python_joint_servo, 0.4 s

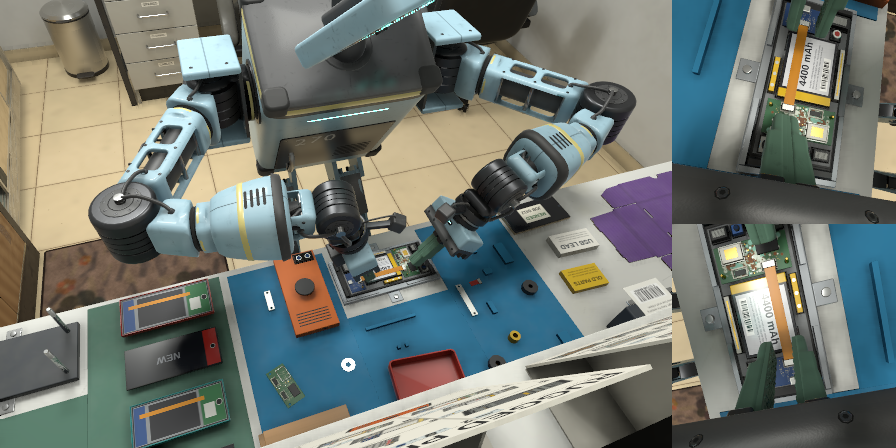R joints 122 34 -87 116 96 -74 -10, 438 -41 44, -2 34 -94, 100 3 -1, 16. L joints 125 47 -95 121 101 -53 -18, 438 65 40, 1 -58 -81, -100 -3 1, 0. Torso joints 337. Base. Camera 882 -269 770, -60 22 -77, 30 95 4
right.servo_j([2.137, 0.585, -1.511, 2.017, 1.675, -1.289, -0.170])
right.gripper.move(0.016)
left.servo_j([2.178, 0.816, -1.653, 2.117, 1.765, -0.917, -0.308])
left.gripper.move(0.000)
torso.move(0.337)
base.move(0.000, 0.000, 0.000)

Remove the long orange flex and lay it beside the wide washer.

right.servo_j([2.135, 0.586, -1.532, 2.019, 1.664, -1.269, -0.171])
left.servo_j([2.163, 0.812, -1.663, 2.117, 1.746, -0.905, -0.306])
torso.move(0.338)
